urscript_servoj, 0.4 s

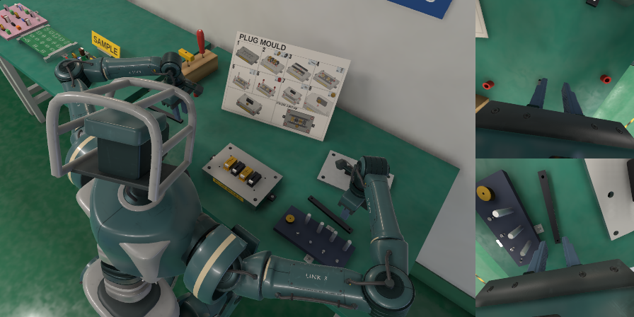R joints 124 65 -121 102 -77 87 -50, 439 -357 86, 0 -1 -100, 99 -12 0, 30. L joints 112 67 -102 116 -79 92 -36, 399 293 99, 2 -2 -100, -99 -10 -2, 30. Torso joints 259. Base. Camera -147 -395 944, 48 38 -79, 63 -77 2
servoj([2.1565, 1.1341, -2.1197, 1.7840, -1.3442, 1.5212, -0.8734]) # right
rq_move(186) # right
servoj([1.9576, 1.1667, -1.7822, 2.0189, -1.3778, 1.6106, -0.6242]) # left
rq_move(186) # left
set_torso([0.259])
set_base([0.000, 0.000, 0.0000])

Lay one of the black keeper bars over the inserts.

servoj([2.0789, 1.1444, -2.1386, 1.7886, -1.3959, 1.4415, -0.8737]) # right
servoj([1.9187, 1.3635, -1.7666, 1.8472, -1.4726, 1.6675, -0.9531]) # left
